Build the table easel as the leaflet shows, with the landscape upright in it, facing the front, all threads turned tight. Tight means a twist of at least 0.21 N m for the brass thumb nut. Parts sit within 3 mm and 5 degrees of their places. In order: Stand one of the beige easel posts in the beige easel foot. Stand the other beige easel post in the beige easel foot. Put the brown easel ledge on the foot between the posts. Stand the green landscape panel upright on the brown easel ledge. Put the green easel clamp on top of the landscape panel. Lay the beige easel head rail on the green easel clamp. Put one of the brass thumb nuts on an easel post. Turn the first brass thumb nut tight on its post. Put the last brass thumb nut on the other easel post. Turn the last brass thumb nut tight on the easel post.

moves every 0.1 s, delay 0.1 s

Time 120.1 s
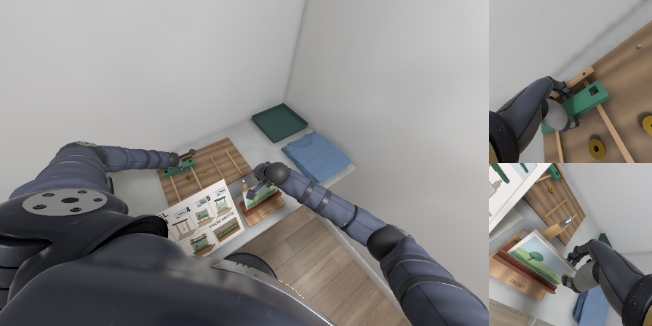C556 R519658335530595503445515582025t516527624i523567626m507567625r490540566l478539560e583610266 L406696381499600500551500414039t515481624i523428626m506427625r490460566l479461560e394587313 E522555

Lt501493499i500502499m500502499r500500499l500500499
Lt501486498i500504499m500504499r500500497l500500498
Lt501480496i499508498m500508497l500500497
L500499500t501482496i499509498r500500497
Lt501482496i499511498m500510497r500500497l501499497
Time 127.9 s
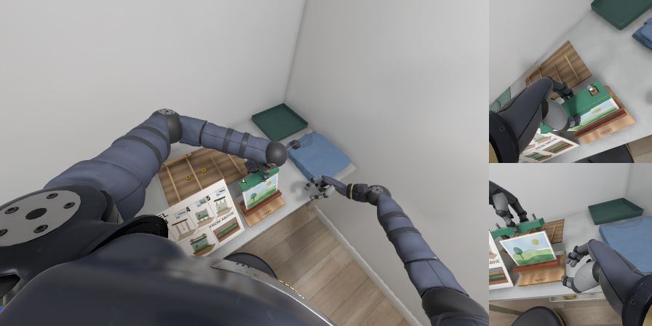C556 R568663325426565483478500598025t516527624i523568626m507567625r490540566l478539560e603614234 L514648338511598482552479417034t515479624i524430625m506430625r490457556l478458551e443581337 E522555

L500506499
L501505499
L501505499
L500504499e502500500
L500504499e502498501
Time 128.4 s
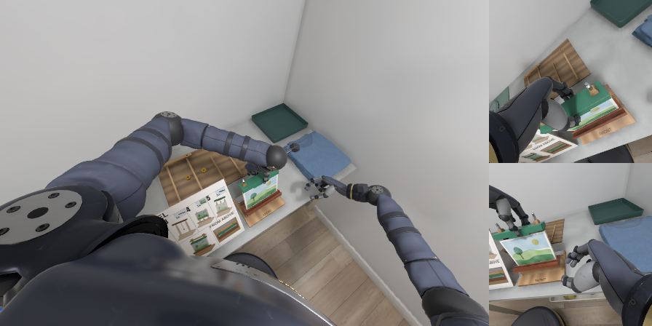C556 R568663325426565483478500598025t516527624i523568626m507567625r490540566l478539560e603614234 L514651337511598482552479417034t515479624i524431625m506430625r490457556l478458551e444583336 E522555

Le502499500
hold
L500500500
hold
hold
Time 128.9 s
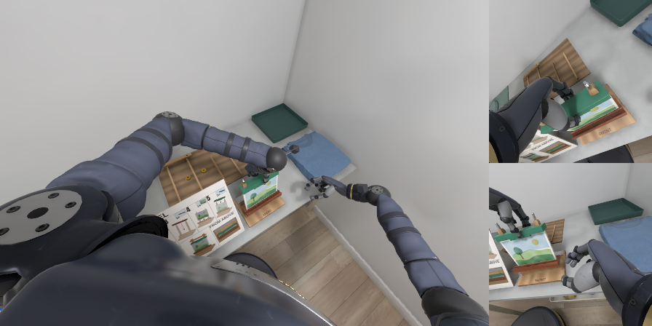C556 R568663325426565483478500598025t516527624i523568626m507567625r490540566l478539560e603614234 L514652337511598482552479417034t515479624i524431625m506430625r490457556l478458551e445583336 E522555

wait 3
Lt500490498i499505499m500504499
Lt499500500i500501500m500501500
Lt500502500i500498500m500499500
Lt500502500i500497500m500497500
Lt500503500i500496500m500496500
Lt500507500i500491500m500492500r500501502l500501501
Lt500505500m500493500r500500504l501502505
Lr500501504l500501504
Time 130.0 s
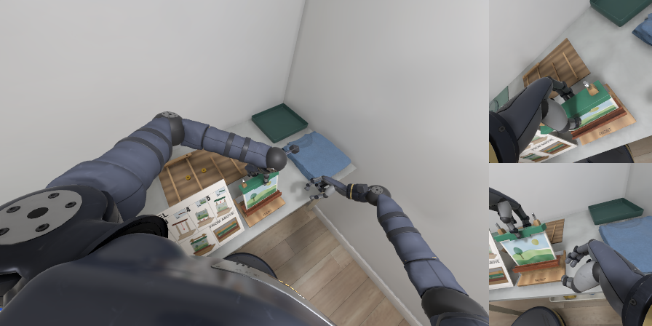C556 R568663325426565483478500598025t516527624i523568626m507567625r490540566l478539560e603614234 L514652337511598482552479417045t515485625i524425626m506425625r490457556l478458551e445583336 E522555

Lm500498500r500503504l500500504
Lr500502504l501501504
Lr500501505
Lt500499500l501501503
hold
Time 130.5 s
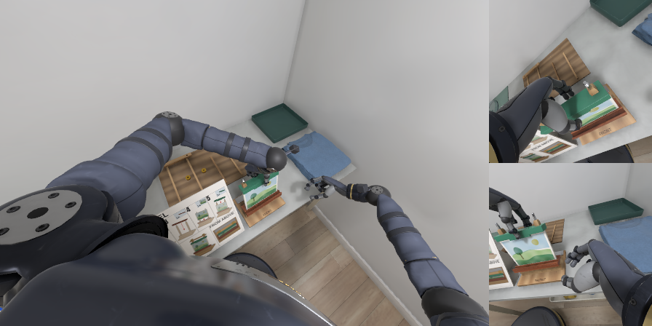C556 R568663325426565483478500598025t516527624i523568626m507567625r490540566l478539560e603614234 L514652337511598482552479417053t515487624i524420626m506420625r490460564l479461558e445583336 E522555

Lr500500501
hold
L500498500
L499495500
L497489503t500495500i500505500m500505500
L493482506
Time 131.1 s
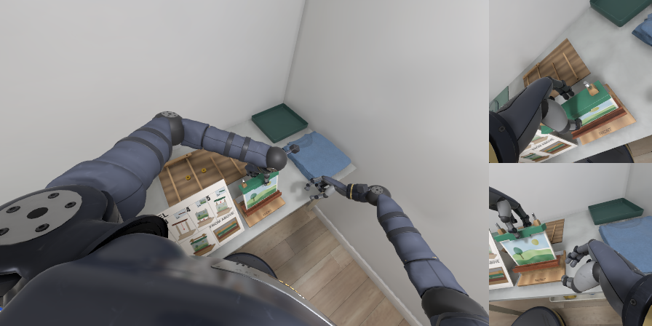C556 R568663325426565483478500598025t516527624i523568626m507567625r490540566l478539560e603614234 L514651337511598482552479417052t515487624i524420626m506420625r490460566l479461559e444582337 E522555

L485478512500500501500t500495500i500505500m500505500
L475480517t500499500i500501500m500501500
L466486522500499501500t501494499i500503499m500503499r500500499l500500499
L459493524500499502500t500498500i500502500m500501500r500500501l500500501e462485498
L455498525500499502500t500495499i500503499m500503499r500500499l501500500e461486495
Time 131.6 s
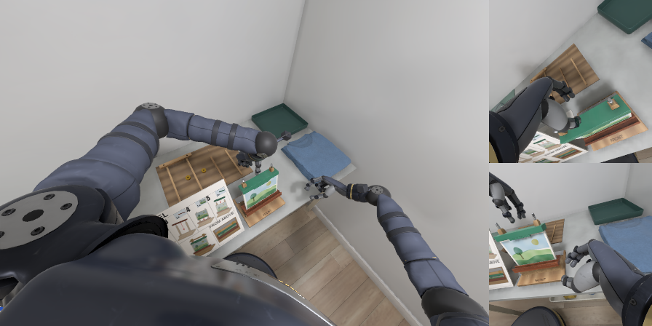C556 R568663325425564483478500598025t516527624i523568626m507567625r490540566l478539560e603614234 L504642344510598482553480417040t515481624i524426625m506426625r490460566l479461559e433576338 E522555

L454501524501499502500t500501500i500499500m500499500r500500501e460489491
L453505523501499501500i500499500m500500501e461491488
L453507523502499501500m500499501
L453508523502499501500
L453509522502499502500
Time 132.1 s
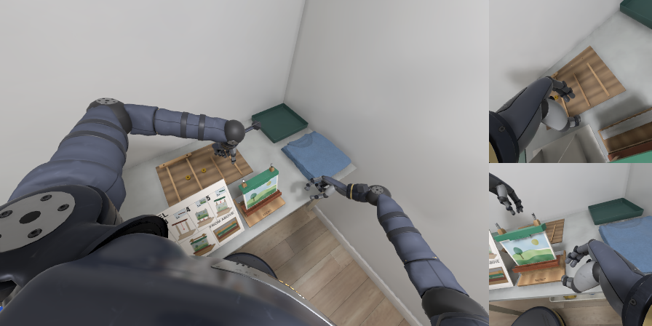C556 R568663325426565483478500598025t516527624i523568626m507567625r490540566l478539560e603614234 L479643358507598484555482418038t515479624i524426625m506426626r490460566l479461559e412570333 E522555

L453511521
L454513521502500501500e474494484
L454513520502500501500e476494484
L454514520502499501500e480497485
L454516520502499501500e483499486
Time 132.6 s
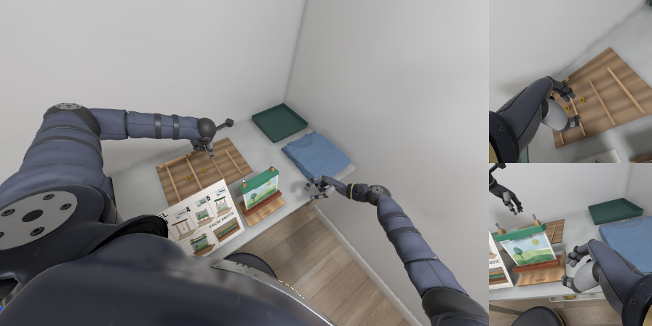C556 R568663325426565483478500598025t516527624i523568626m507567625r490540566l478539560e603614234 L454649370505599487555486418038t515479624i524426625m506426626r490460566l479461559e397567324 E522555

L454517520503500501500e486498488
L455518519503500501500
L455519518503500501500
L456521518503501501500
L456522518503501501500
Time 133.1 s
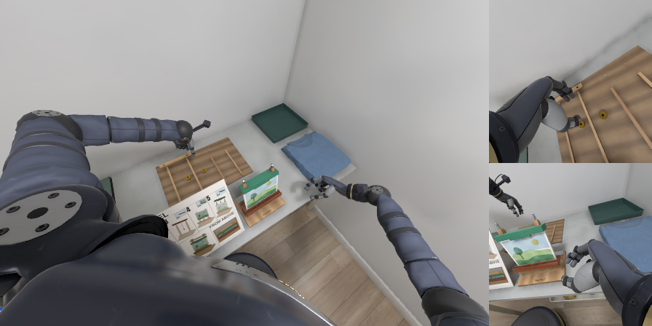C556 R568663325426565483478500598025t516527624i523568626m507567625r490540566l478539560e603614234 L429659381504599491556490418038t515479624i524426625m506426626r490460566l479461559e389567318 E522555

L458524516503501501500
L459526515503501502500
L461529514504502502500e506511503
L464533513504503501500e510514505
L471533511504503500500
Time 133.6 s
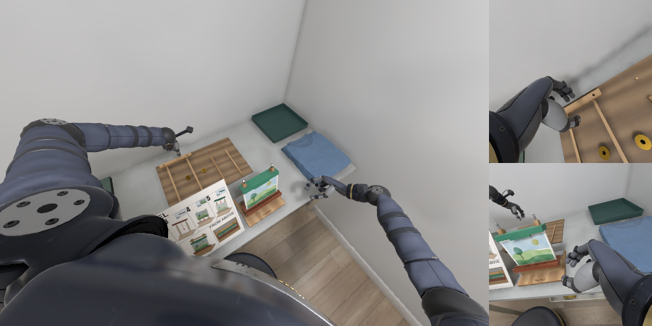C556 R568663325426565483478500598025t516527624i523568626m507567625r490540566l478539560e603614234 L406673390501600496554496416038t515479624i524426625m506426626r490460566l479461559e390572316 E522555

L480531507503502501500
L488524503502501501500
L495515501
L499507500
L501503500
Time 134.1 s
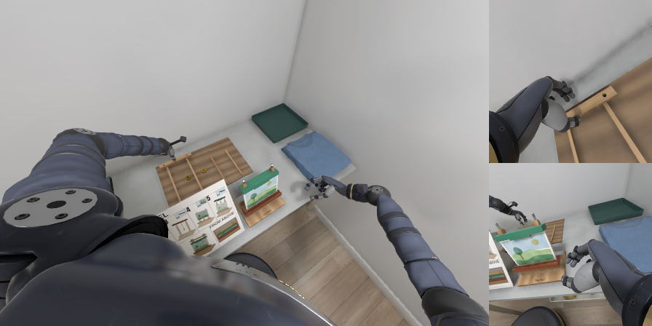C556 R568663325426565483478500598025t516527624i523568626m507567625r490540566l478539560e603614234 L396687393500600500551499414038t515479624i524426625m506426626r490460566l479461559e395581318 E522555

hold
hold
hold
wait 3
L500502500
L501505500
